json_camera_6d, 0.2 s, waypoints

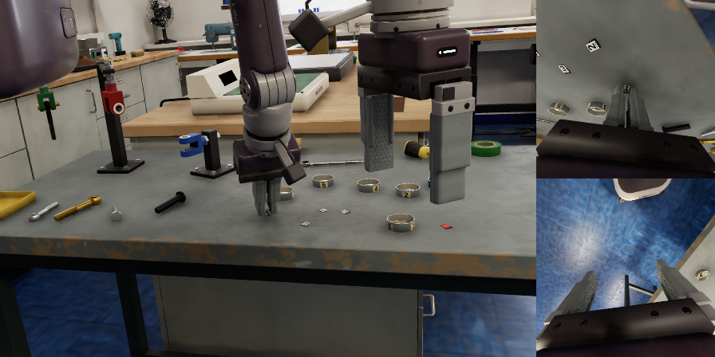R 128 -7 484, 8 95 31, -35 -26 90, 94. L -4 42 884, -1 76 65, -97 15 -20, 10. Camera 333, -8 -95 -31
{"right": {"position": [0.128, -0.007, 0.484], "rotation": [-0.934, 0.183, -0.308, -0.348, -0.262, 0.900], "gripper": 0.094}, "left": {"position": [-0.004, 0.042, 0.884], "rotation": [0.254, 0.629, -0.734, -0.967, 0.155, -0.202], "gripper": 0.010}}

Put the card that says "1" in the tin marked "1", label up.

{"right": {"position": [0.128, -0.007, 0.484], "rotation": [-0.934, 0.179, -0.308, -0.347, -0.261, 0.901], "gripper": 0.094}, "left": {"position": [0.007, 0.027, 0.875], "rotation": [0.254, 0.628, -0.736, -0.967, 0.153, -0.203], "gripper": 0.000}}
